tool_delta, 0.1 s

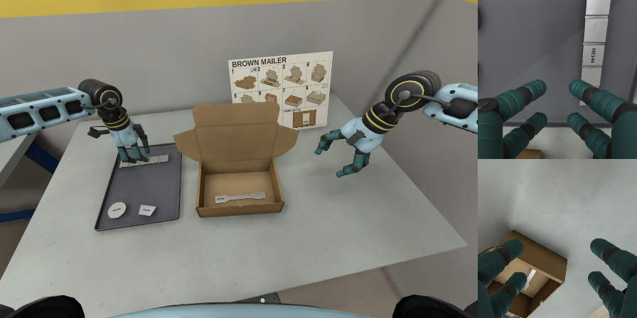R 262 406 314, -26 97 3, 55 17 -82, 62, tips 19 -39 131, 19 39 131, -19 39 131, -19 -40 131. L -326 478 386, 1 100 -1, -15 1 99, 20, tips 19 18 131, 19 -18 131, -19 -18 131, -19 18 131. Base. Head 0 52. Camera 1435, 0 79 61, 100 0 0

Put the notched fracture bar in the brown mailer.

R500500500500500500500t500500500i500499500m500500500r500500500 L531549500499501499499i500500500m500501500r500500500 B500500500
